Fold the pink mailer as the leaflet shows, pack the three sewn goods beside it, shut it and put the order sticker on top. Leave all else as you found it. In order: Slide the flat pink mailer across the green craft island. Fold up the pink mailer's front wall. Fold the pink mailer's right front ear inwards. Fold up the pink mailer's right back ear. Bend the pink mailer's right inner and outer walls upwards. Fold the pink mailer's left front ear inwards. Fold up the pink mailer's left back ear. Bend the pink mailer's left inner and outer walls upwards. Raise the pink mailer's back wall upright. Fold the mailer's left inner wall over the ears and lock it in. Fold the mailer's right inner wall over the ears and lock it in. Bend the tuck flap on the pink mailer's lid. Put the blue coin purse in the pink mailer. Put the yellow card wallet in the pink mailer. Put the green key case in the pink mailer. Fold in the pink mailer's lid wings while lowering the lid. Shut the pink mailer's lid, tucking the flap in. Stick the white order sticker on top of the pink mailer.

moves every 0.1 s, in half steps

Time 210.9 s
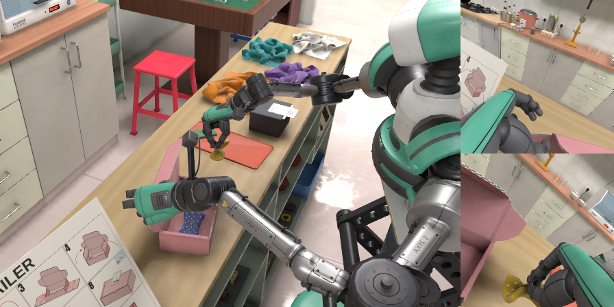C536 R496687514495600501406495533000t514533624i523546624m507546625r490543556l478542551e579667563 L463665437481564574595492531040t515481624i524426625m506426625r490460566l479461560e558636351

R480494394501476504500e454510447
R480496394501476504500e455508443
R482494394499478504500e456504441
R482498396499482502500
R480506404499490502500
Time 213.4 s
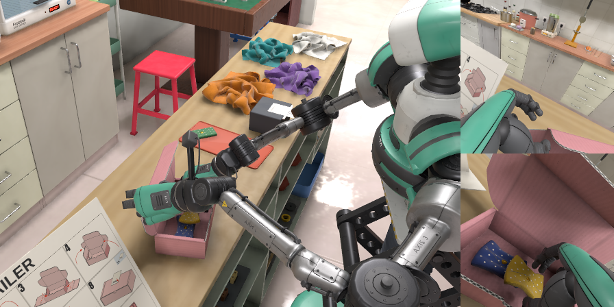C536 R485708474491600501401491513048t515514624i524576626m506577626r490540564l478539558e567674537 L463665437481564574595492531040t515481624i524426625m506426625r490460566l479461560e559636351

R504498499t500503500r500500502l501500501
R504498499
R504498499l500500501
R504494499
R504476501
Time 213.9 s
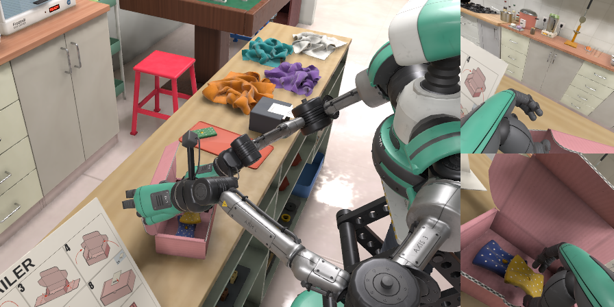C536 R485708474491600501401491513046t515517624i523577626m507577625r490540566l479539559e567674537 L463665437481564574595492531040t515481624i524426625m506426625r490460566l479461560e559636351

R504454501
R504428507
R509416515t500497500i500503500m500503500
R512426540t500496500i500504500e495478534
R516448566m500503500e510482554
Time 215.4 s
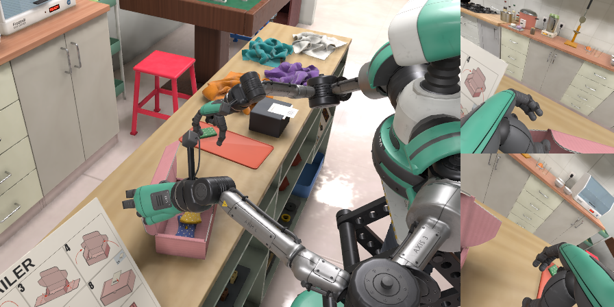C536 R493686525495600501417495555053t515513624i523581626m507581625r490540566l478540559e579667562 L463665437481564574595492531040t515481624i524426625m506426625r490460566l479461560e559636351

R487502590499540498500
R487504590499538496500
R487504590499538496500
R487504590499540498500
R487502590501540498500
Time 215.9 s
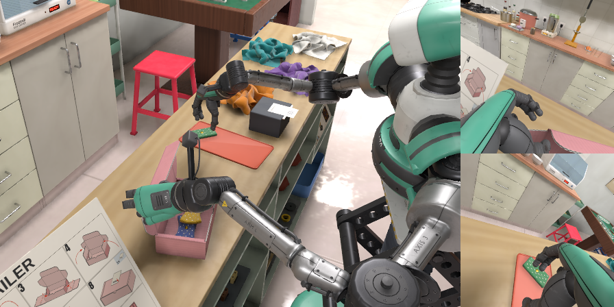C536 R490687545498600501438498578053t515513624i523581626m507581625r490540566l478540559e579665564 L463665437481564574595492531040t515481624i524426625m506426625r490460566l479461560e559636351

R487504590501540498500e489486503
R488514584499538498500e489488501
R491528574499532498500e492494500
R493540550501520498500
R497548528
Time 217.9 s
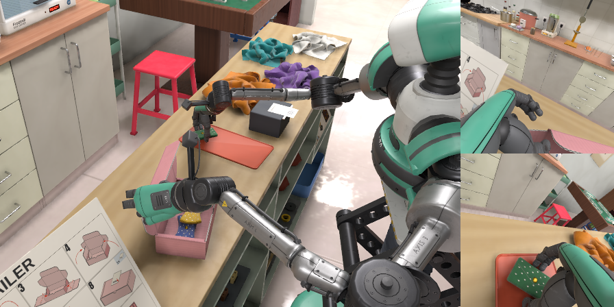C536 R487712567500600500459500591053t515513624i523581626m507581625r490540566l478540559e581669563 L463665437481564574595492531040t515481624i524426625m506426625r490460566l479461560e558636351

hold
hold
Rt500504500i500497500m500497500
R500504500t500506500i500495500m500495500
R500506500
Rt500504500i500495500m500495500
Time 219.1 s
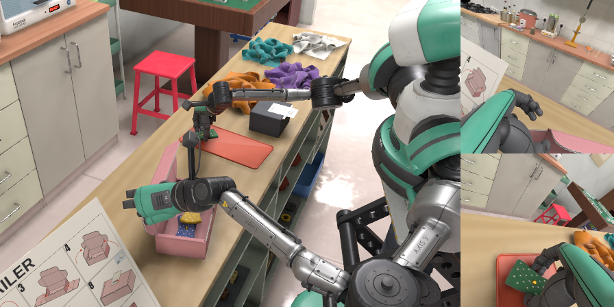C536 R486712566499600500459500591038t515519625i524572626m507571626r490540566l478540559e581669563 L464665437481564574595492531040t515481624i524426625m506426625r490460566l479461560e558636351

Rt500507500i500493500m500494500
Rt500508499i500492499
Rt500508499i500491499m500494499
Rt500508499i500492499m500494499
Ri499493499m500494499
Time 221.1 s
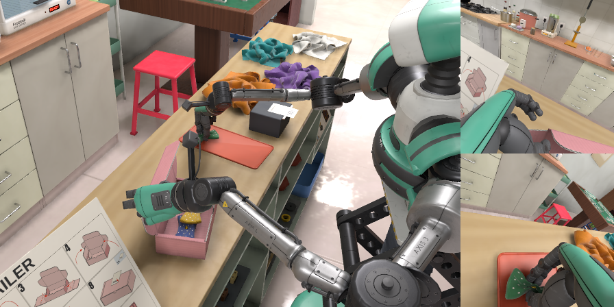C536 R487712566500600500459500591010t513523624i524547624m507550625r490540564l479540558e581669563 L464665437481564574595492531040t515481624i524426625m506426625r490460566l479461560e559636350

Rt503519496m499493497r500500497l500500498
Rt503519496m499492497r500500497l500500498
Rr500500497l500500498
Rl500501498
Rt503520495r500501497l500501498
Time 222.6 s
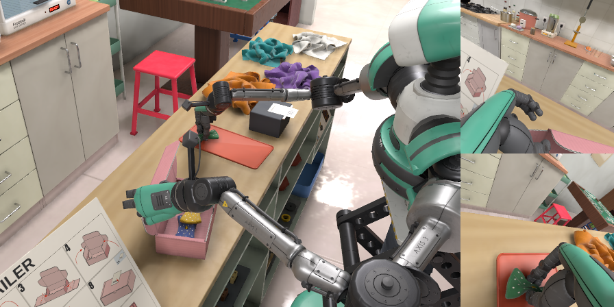C536 R487712566500600500459500591009t514524625i523547625m507549625r490543556l478542551e581669563 L464665437481564574595492531040t515481624i524426625m506426625r490460566l479461560e558636351

R500484500
R499464502m498492496
R499450502
R500444500e493480511
R500450500
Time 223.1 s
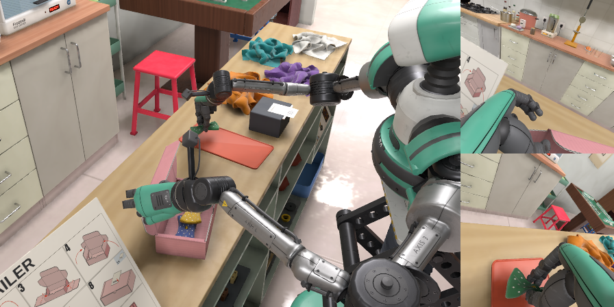C536 R486704566500600500459500591009t514525625i524547625m507549626r490543556l478542551e580666564 L463665437481564574595492531040t515481624i524426625m506426625r490460566l479461560e558636351

R500468500
hold
hold
hold
R501466498500498500500
R501438490500494500500
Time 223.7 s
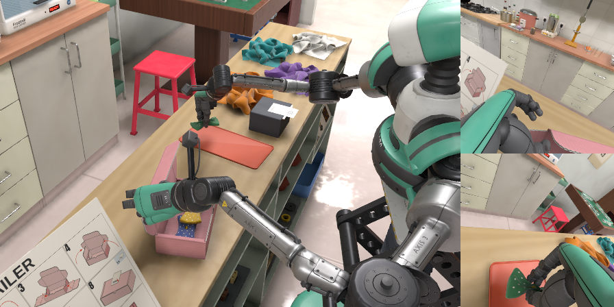C536 R487698566500600500459500591009t514525625i524547625m507549626r490543556l478542551e579665565 L463665437481564574595492531040t515481624i524426625m506426625r490460566l479461560e559636351

R503434472501486502500
R507458450501478502500
R510476422501470502500
R512486400501464502500e501506496
R513492388502460501500
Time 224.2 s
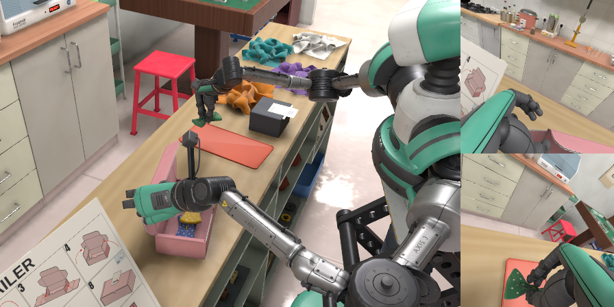C536 R488688554498600501444498583009t514525625i524547625m507549626r490543556l478542551e579664565 L463665437481564574595492531040t515481624i524426625m506426625r490460566l479461560e559636351

R513492388501460502500
R513494388501460502500
R513496388501460502500
R511494387501460502500
R509494387501460502500e480506474
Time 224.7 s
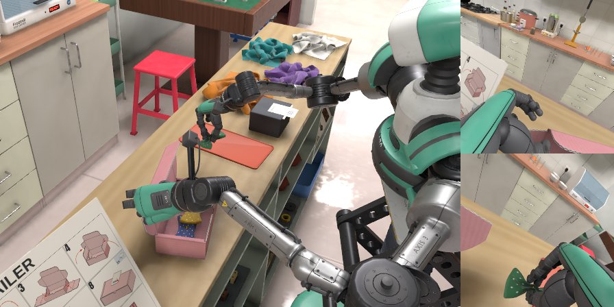C536 R491686522495600502417495555009t514525625i524547625m507549626r490543556l478542551e576667560 L463665437481564574595492531040t515481624i524426625m506426625r490460566l479461560e559636351

R503496385501460502500e475504471
R497496385499460502500e470504463
R492498388499460502500e468506458
R486498389501462502500e465502453
R484498388501470502500
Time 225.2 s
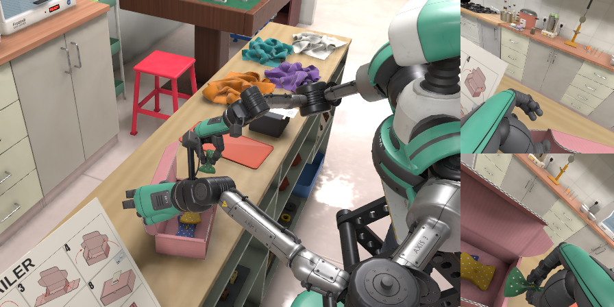C536 R490685493493600502403493523009t514525625i524547625m507549626r490543556l478542551e568668550 L463665437481564574595492531040t515481624i524426625m506426625r490460566l479461560e558636351

R482498388499478502500
R481504390499488502500
R481512398
R484522426
R486534457
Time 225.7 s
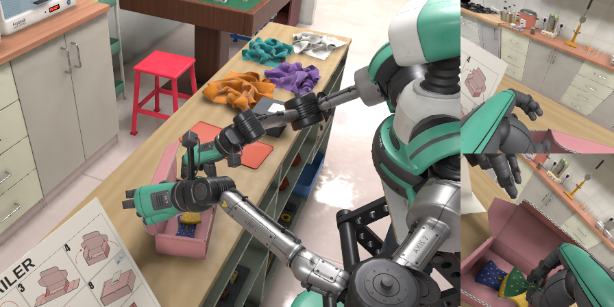C536 R486687469492600502401492512009t514525625i524547625m507549626r490543556l478542551e560668532 L463665437481564574595492531040t515481624i524426625m506426625r490460566l479461560e559636351

R484560483e505510489
R482580497
R482578504
R486562505
R491534502
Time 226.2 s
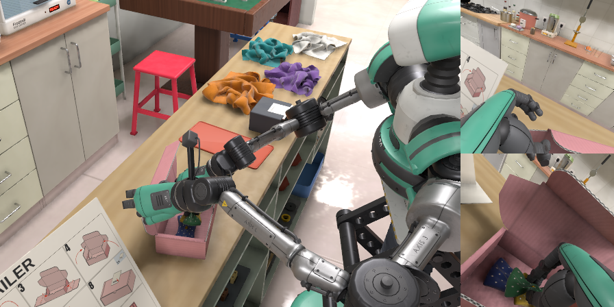C536 R481704465492600502401491513009t514525625i524547625m507549626r490543556l478542551e562671529 L463665437481564574595492531040t515481624i524426625m506426625r490460566l479461560e559636351

hold
hold
R502500501
hold
hold
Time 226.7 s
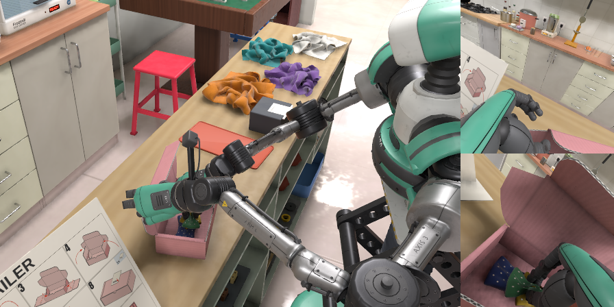C536 R481706465491600502401491513009t514525625i524547625m507549626r490543556l478542551e562672529 L463665437481564574595492531040t515481624i524426625m506426625r490460566l479461560e559636351

R502498501
R502498499t502515497i499498499m499497498r500500501l501499501
R504498499t502505499i501512502m500511500r500500504l501498504
R504498499t502497500i501522502m500518500r500499506l500499505
R504498501t502495500i500522501m500521499r500498508l501498507
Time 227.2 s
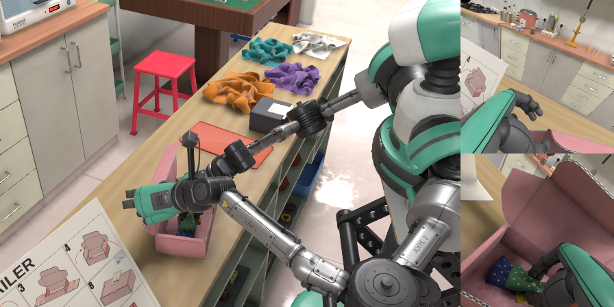C536 R482706465491600502401491513026t515523625i525563628m507564626r490542561l478540555e562672529 L463665437481564574595492531040t515481624i524426625m506426625r490460566l479461560e559636351

R504498501t501495499i499519497m499517498
R504498499t500496500i498513496m499509499r500498503l501499503
R504498499t500499500i500504499m500502500r500500501l500500501
R504498499i500499500r500500501
Ri501497501m500498500
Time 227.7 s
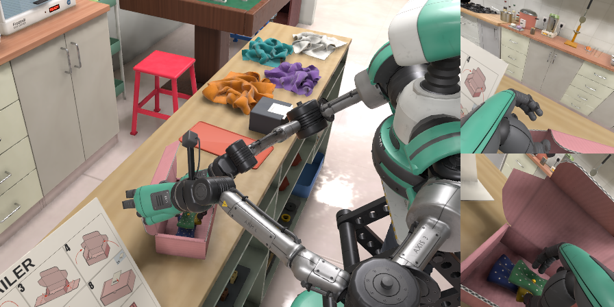C536 R482706465491600502401491513042t515519624i523576625m506575625r490540566l479539559e563672530 L463665437481564574595492531040t515481624i524426625m506426625r490460566l479461560e559636351

R504498499
R504496499m500499500
R504478499
R504456501
R510434511
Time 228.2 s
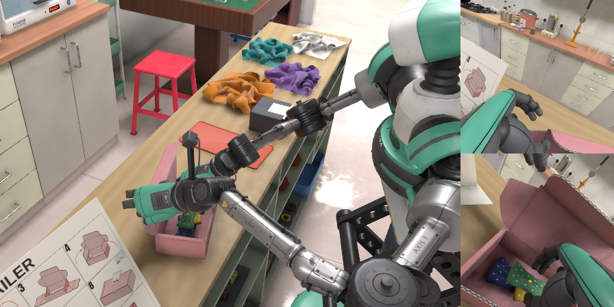C536 R484700465491600501401491513040t515519624i524574625m506574625r490540566l479539560e562672530 L463665437481564574595492531040t515481624i524426625m506426625r490460566l479461560e559636351

R517424521498500499500e491482525
R527428540487506501500e509492546
R532440558476512504500e529506563
R536454569468514504500
R533458573465514505500
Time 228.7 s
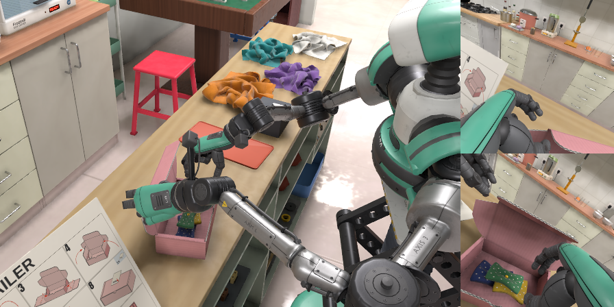C536 R491684477488598485403491522040t515519624i524574625m506574625r490540566l479539560e566671542 L463665437481564574595492531040t515481624i524426625m506426625r490460566l479461560e559636351

R525454571465514505500
R519450569468516504500
R511446567468516504500
R502446563468514504500
R485450558468514504500e527496532
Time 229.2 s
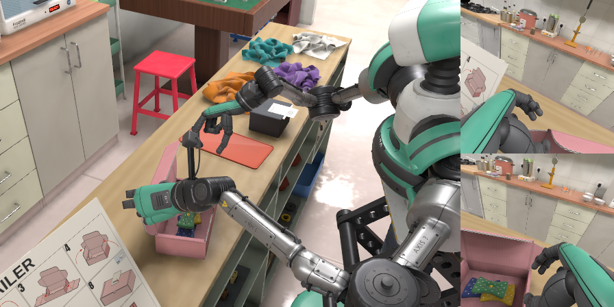C536 R493671493480589459407496536040t515519624i524574625m506574625r490540566l479539560e578673555 L463665437481564574595492531040t515481624i524426625m506426625r490460566l479461560e559636351

R466460551468514504500
R446476540467516506500
R430490529467516506500
R422500521467516506500
R422506515467514506500
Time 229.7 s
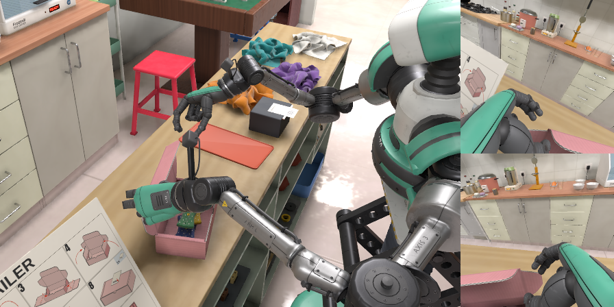C536 R477666501470573439412504548040t515519624i524574625m506574625r490540566l479539560e579674555 L463665437481564574595492531040t515481624i524426625m506426625r490460566l479461560e559636351

R435508510474512505500
R453506506481510503500
R474502504489506503500
hold
hold
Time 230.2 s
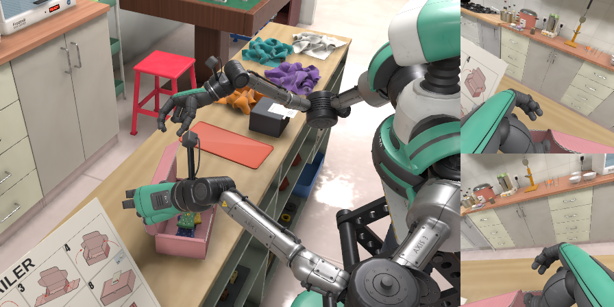C536 R468667502465564432415508552040t515519624i524574625m506574625r490540566l479539560e577676550 L463665437481564574595492531040t515481624i524426625m506426625r490460566l479461560e559636351

hold
R503506497 L487508488500502500500
R503516497t500503500i500497500m500498500 L474518481500504500500t500497500i500503500m500503500
R501532496t500505500i500495500m500495500 L479532484t500495500i500505500m500505500
R501544496i500495500 L493542496t500495500i500505500m500505500e499506502
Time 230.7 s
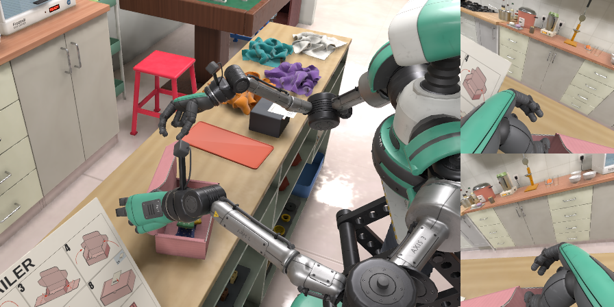C536 R469671501465564432415508552033t515523624i524571625m506571625r490540566l479539560e578677550 L460669434483564575595492529033t515477624i524429625m506429625r490460566l479461560e558637351

R501550496t500504500i500495500m500495500 L501550502t500496500i500505500m500505500
R501546498t500504500i500496500m500496500 L501546502t500496500i500505500m500504500
R501540498t500504500i500497500e514508502 L501540502t500496500m500503500
R501530498t500504499 L501530502t500496499m500502499
R500516500t500501500 L502516501t500499500m500501500
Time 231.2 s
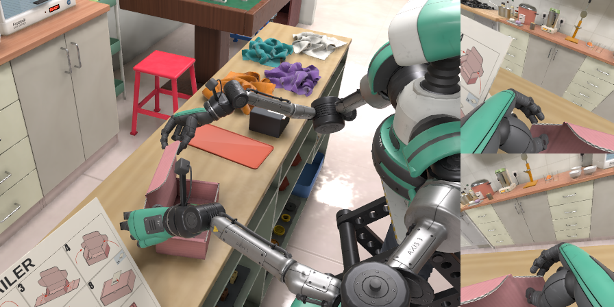C536 R469682500465564432415508552023t515528624i524566625m506566625r490540566l479539560e582680549 L460680435483564575595492529022t515471624i524435625m506435625r490460566l479461560e558640352

Rt500503500i499498500m500498500
Rt500507498i499496499m500496499r500500498l500500498
Rt500501500i500499500m500499500r501500500l501500500 L500498500500502500500t500499500i500503500m500503500
Rt500504499i500497499m500498499r500500499l500500499 Lt500496500i500505500m500505500
Rt499500502i500497501m500497501r500500501l500500501 Lt500496500i500505500m500505500
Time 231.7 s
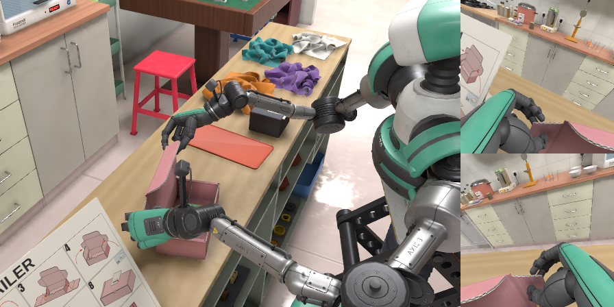C536 R469682500465564432415508552015t515533623i523562625m506563624r490540565l479539559e582680549 L460680435483564575595492529017t515470624i524439625m506438625r490460566l479461560e558640352

Rt500502501 Lt500496500i500505500m500505500
Rt500502501i500497501m500496501 Lt500496500i500505500m500505500
Rt500505500i500494500m500495500 Lt500496500i500505500m500505500
Rt500505500i500494500m500494500 Lt500496500i500506500m500506500
Rt500506500i500493500m500494500 Lt500496500i500506500m500506500
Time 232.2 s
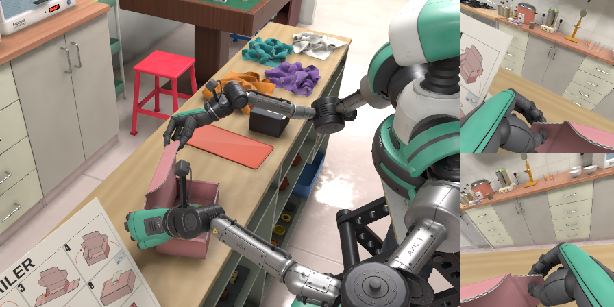C536 R469682500465564432415508552005t515536625i523556626m506556626r490540566l478539560e582680549 L460680435483564575595492529005t515465624i524445626m506445626r490460566l479461560e558640352

Rt500504500i500494500m500494500 Lt500496500m500501499
Rt500505498i500497498m500497498 Lt500496499i499502499m500503498
Rt501511495i499496497m499496496r500500497l501501498 Lt501491497i499503498m499505497r500500498l500500498
Rt502516494i498495497m499495496 Lt501486495i498505497m499508496r500500497l501500497
R502500501500502500500r500500497l501501497 L502500501500498500500t501487495r500500497
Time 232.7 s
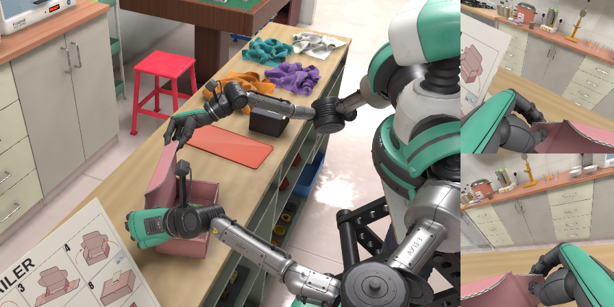C536 R469682500465564432415508552000t515540624i523553625m506555625r490540563l479540558e582680549 L460680435483564575596492528000t515462624i523449625m506447625r490460564l479461557e558640352

R506498500500504500500m500493497r500500497 L506498500500496500500t501487495i499506497m499508496r500500497l501499497
R513496497500508500500t501512495l500500498 L515498500500492500500i499507498r500500497
R521496491502514501500i499494497r500500497l500500498 L522496504498486499500r500500497l500500498
R526496486502520499500 L527494507498480501500i498506498r500500497l500500498
R525496482502528499500t502512496m499492496r500501497l500501498 L528494512498472501500
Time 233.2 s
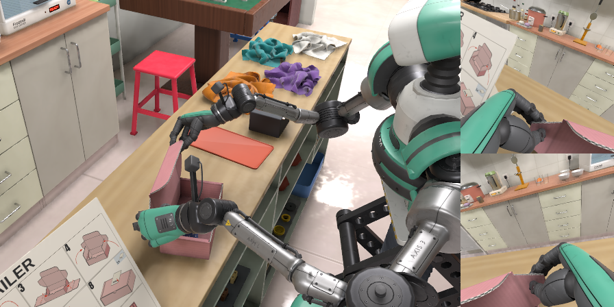C536 R473681499457565437422508562000t514540623i523553625m507555625r490540560l479540554e584683547 L464679435474565571591493540000t514461624i523449625m506447625r491460559l479460554e560641351

R523496477502534499500 L526494517498468501500m500509496r500499497l500499498
R517496475502536501500i499494498r500501498l500501498 L523496523498464501500
R511498474502536501500 L519496524498464501500e477516525
R509500473502536499500t505508497i498492497m499489494r500501498l500501498 L516496527498464499500t505491498i498508497m499511495r499499499l500499499
R508498471502536499500 L515496529498466499500
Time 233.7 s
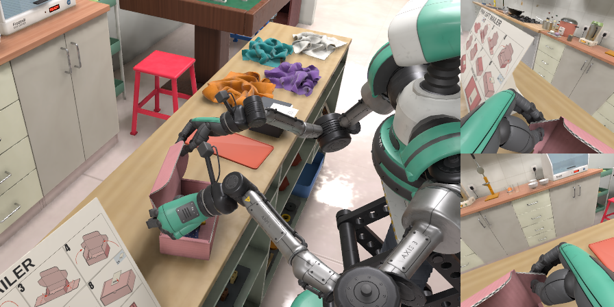C536 R476680496440567456445506583000t513543623i524555626m506556625r490542557l478542552e584687537 L468679438453567558574494567000t513460623i524447626m506447626r490459557l478459552e557645355

R510498470504534501500e481502454 L517498529499466502500
R512502470503534503500i498490496m499491496r499501499e480494466 L520500528498466506500t504489496i498511495m500507496r500498499l500499499
R514504471503532505500e478490480 L522502526498468508500
R516506469502528507500e478490488 L524504527500474508500i498510496m500505497
R520510470503520511500t503511497m500495498e488494499 L529510524501480511500
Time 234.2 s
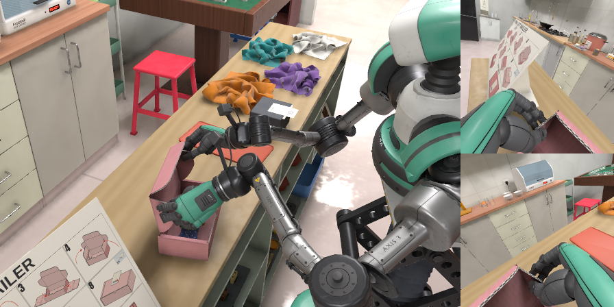C536 R478680491428565475469502595000t516540623i524555626m505553624r490543556l478542551e579686529 L471679441437565542554498584000t516462624i525445626m506449625r490457556l478458551e550650365

R524514473503514513500i498491497e502502501 L531512523503488513500
R528520480502506515500e520512503 L533516517502494515500t500488496
R529526485500500515500e537522501 L534522513502500515500
R528530487501498513500 L533528509502504515500e520528495
R528532489501498511500t498510496i497488496 L531532508501506513500e526536495
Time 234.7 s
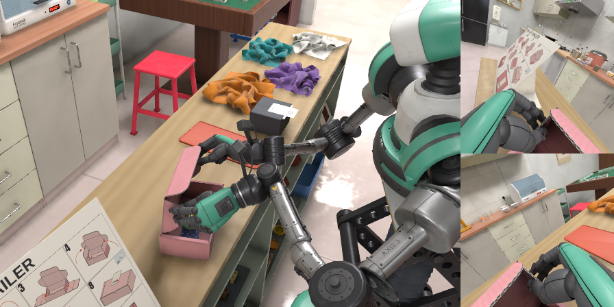C536 R485683489418554482476497597000t518541624i525558627m506554625r490543556l478542551e585689530 L478681442425554538547504588001t517461624i525443627m506448625r490457556l478458551e552656366

R523536490502496507500 L527534509e528540497
R519538491501496502500 L522536510500504500500e527540501
R517536492 L521534508500504500500t498489496i496513495m500505498e527536501
R516534494498498499500t497509497 L519534505e527532499
R514532495 L515530504e521524497
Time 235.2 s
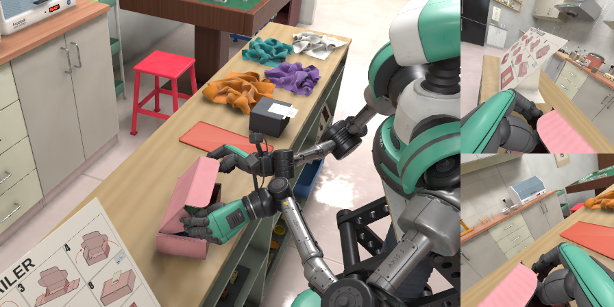C536 R491690488415550482477495597000t517541624i524557627m506554625r490543556l478542551e591691533 L485689441423550538547506588000t517461624i524444626m507449625r490457556l478458551e559665365

R507526496 L509524504
L505514505
R499510496
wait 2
Rt497510496m500496498 Lt499491497i498509497m499503499
Lt499497499i499503499m500501499
Lt500501500i500499500m500499500
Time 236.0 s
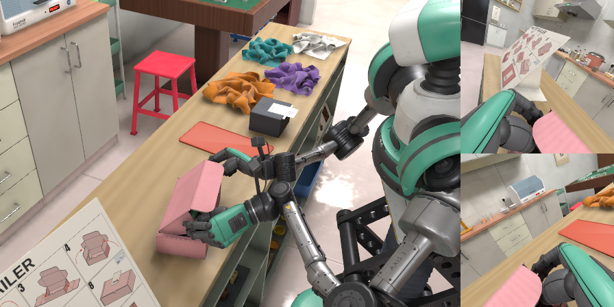C536 R492692488415550482476495597000t517540624i524557626m506553625r490543556l478542551e593692534 L486691441423550539548506588001t517462624i524444626m507449625r490457556l478458551e561666365

Lt500501500i500499500m500498500
Rt497510496i498487495 L498504506500502500500t500502500i500499500m500498500
Lt500503500i499499500m500498500
Lt500506500i499496499m500493500r500501501l500501501
Lt499509500i500492498m500487499r500501502l500500503
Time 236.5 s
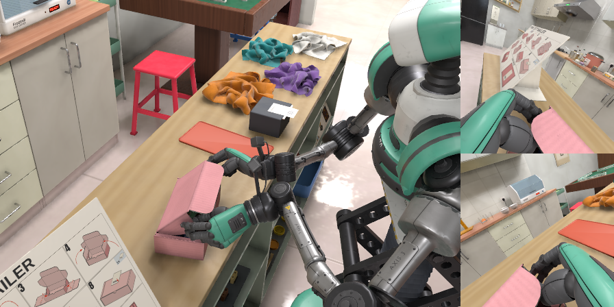C536 R492693488416551482476495597000t516540624i524556626m506553624r490543556l478542551e593692534 L485691441423550539548506588010t516466624i524438627m507444626r490457556l478458551e561667365

Lt499506500i499493497m500486499r500502506l500501504
Lm499490499r500501504l501502506
L502500501m499497500r500502504
L511498499499502496500i500501500m500503501r500502503l500501502
Rt497512495m500498499 L520498495500504494500i500502500r500501503l500500502
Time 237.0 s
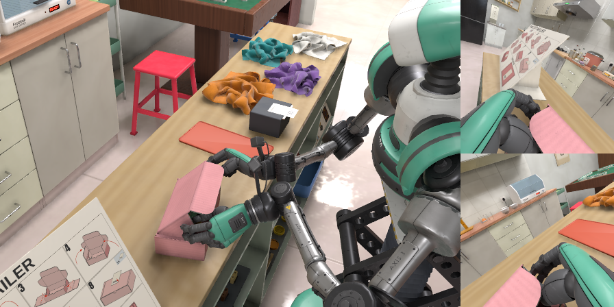C536 R492693488416551482476495597000t516539624i524555626m506552624r490543556l478542551e593692534 L486691441424551540549505587026t516472624i523431624m506431625r490460563l478460558e561666365

L534498488499506489500i501503500m500503500
L541498484497506489500i501504500r500500502
L534496472498504491500i500504501m500501500r500499502
L519496458500502494500l501501501e522470456
L507494448i500501500e525462453
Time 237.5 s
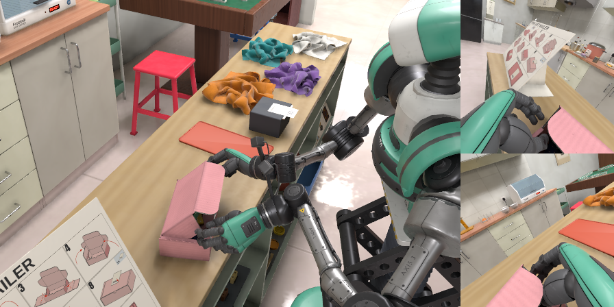C536 R492693488416551481476495597000t516539624i524555626m506552624r490543556l478542551e593692534 L494691436430557542553502585022t516472624i524435625m506434625r490460566l478460559e566662357

L499488448499502498500t499503500i500496500m500497500
L486466457495506497500t499509500i500490500m500491500
L473444468491512494500t500514500i500486500m500486500
L470438480488522489500t500514500i500487500m500486500
L474448489484528483500
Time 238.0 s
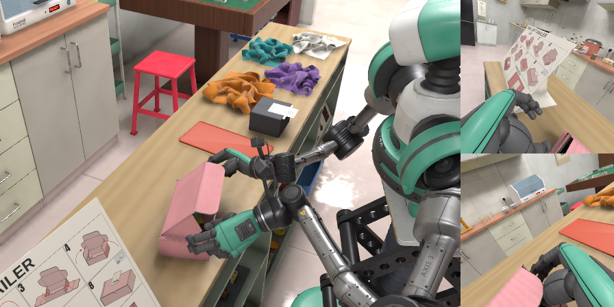C536 R492693488416551481476495597000t516539624i524555626m506552624r490543556l478542551e593692534 L491682426436563545560504580048t515485624i524421625m506421625r490460566l479461560e570651347

L477456500482532483500
L479458511482532483500m500499500
L480462522482532483500
L484466531480530482500
L486472536480530482500
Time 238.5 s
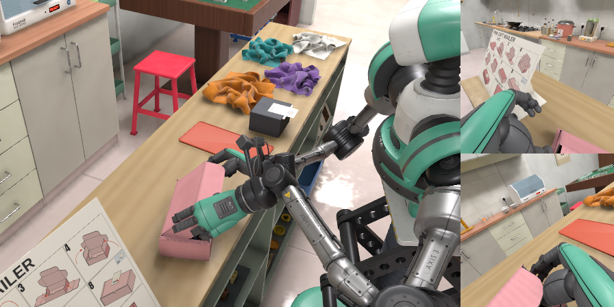C536 R492693488416551481476495597000t516539624i524555626m506552624r490543556l478542551e593692534 L487673429458577548579505562057t515489624i524418625m506417625r490460566l479461560e566644347

L488478538480532482500e458484526
L489480541482532481500
L491482543482532483500
L492484546482530483500
Rt496512496i497488495m500499500 L494488546480530482500
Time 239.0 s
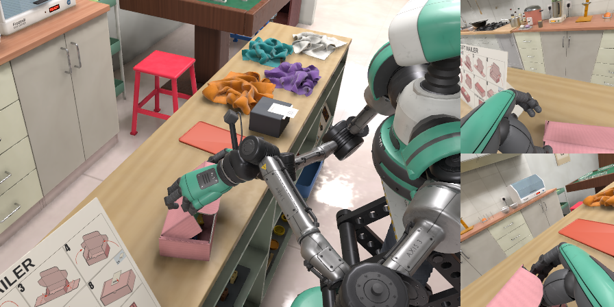C536 R492693488416551481476495597000t516539624i524555626m506552624r490543556l478542551e593692534 L485668440486590540594499535057t515489624i524418625m506417625r490460566l479461560e555641355

L496490547480532482500
L496492547482532483500
L498496547482532483500
L500498548482530483500
R501504498502498501500 L500500548482530483500
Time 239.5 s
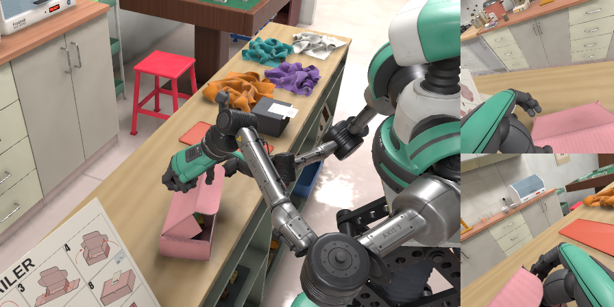C536 R492693488416551481476495597000t515539624i524554626m506553625r490543556l478542551e593692534 L486666451511596525599487509057t515489624i524418625m506417625r490460566l479461560e544639368

L500504546482530483500
L503510544482530483500
L503516542481530485500
L503526534488520489500
L504534524495510495500e492502523
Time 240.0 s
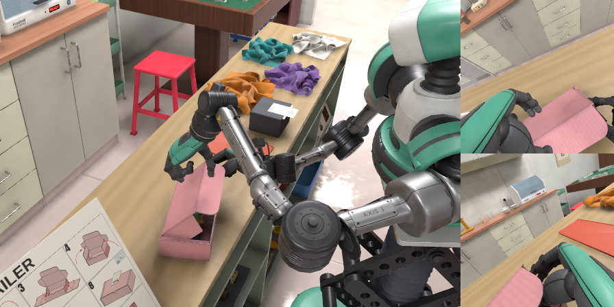C536 R492693488415550481476495597000t515539624i524554626m506553625r490543556l478542551e593692534 L487669461527596506596474488057t515489624i524418625m506417625r490460566l479461560e537637382

L506544510
L506544502t500498500i500502500m500502500
L506536500501500504500t500494500m500503500r500500499l500500499
L504522499500500506500t500497500i500502500m500502500r499500500
L504512499502500509500t500495500i500503500m500502500r499500500
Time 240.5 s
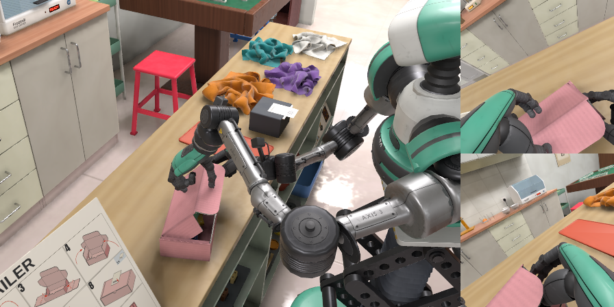C536 R492693488415550481476495597000t515539624i524554626m506553625r490543556l478542551e593692534 L488679463527596505596474486051t515485624i524420625m506419625r490460566l479461559e538640382

L504510499502500509500t501487498i499508499m500507498r500500498l500499498
Rt498513495 L504506499t500497500i500501500m500502500r501500500l500500501
Lt500501500l500500501
Lr500500501
R498502499t498511496i497489495
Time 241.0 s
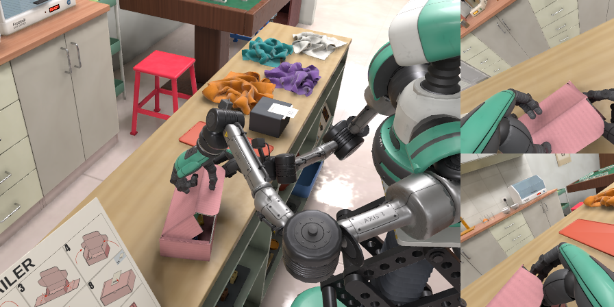C536 R492693488415550481475495597000t515539624i524554626m506553625r490543556l478542551e593692534 L489680463523597505597478486048t515484624i524422625m506422625r490460566l479461560e539641380

R498502499501500498500t498509497i497491497
Rt499503499i499497499m500499500
Rt500499500i500501500m500501500
Rt500499500i501501500m500502500 Lt501501501
Rt500498500i500502500m500503500
Rt500498500i500502500m500503500
